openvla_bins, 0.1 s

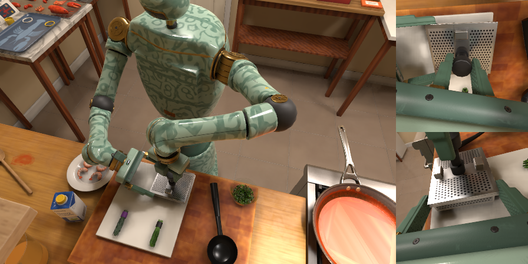R -136 155 811, 89 44 15, -28 76 -59, 103. L -82 134 760, -1 61 80, 85 42 -31, 28. Base. Camera 1740, 1 -61 -79

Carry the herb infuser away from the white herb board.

128 128 128 128 128 128 255 128 128 128 128 128 128 2 128 128 128
